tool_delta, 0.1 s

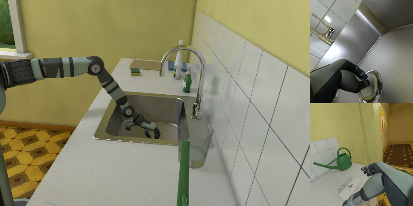R -470 269 515, 85 50 18, 19 3 -98, 81, tips 13 -10 103, 18 89 104, 3 90 105, -11 90 102. L 42 720 1110, 27 96 -2, -96 27 11, 6, tips 13 -30 104, 17 -44 104, 3 -54 105, -11 -44 102. Camera 1487, 3 42 91, 100 -7 0

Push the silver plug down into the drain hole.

R500500500500500500500 L500504508500500500494t496490496i500500500m501508497r500502499
